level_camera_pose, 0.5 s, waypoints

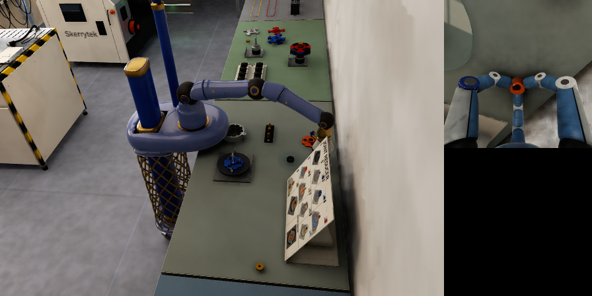R 349 1246 1303, 0 100 0, 99 0 -14, 21, tips 0 -20 133, 16 9 133, -14 9 134. Base. Camera 1249, -6 65 76, 100 9 0
R587811576500600500599500486021t500500500i500500500m500500500 B500500500

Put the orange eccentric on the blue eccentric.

R586792576500600500600500493004t500508495i490494493m511494491
